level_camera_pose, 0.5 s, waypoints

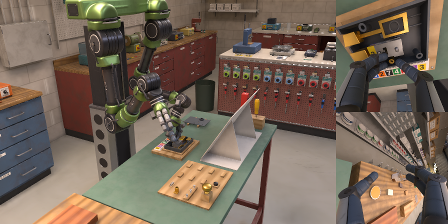R -4 501 1026, 29 38 -88, -26 -85 -45, 60, tips 0 -39 145, 12 38 146, -12 38 146. L 10 838 1639, -3 100 7, -77 2 -64, 16, tips 0 16 145, 12 -18 146, -12 -17 148. Base. Camera 1760, -1 38 93, 100 3 0
R499625506529538412474415455060t500500500i500500500m500500500 L503709660497600507423502436016t500500500i500500500m500500500 B500500500

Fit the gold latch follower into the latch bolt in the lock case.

R499625506529538412474415455061t500499500m500501501 L503701660497600507423502436018t500501500m500499500
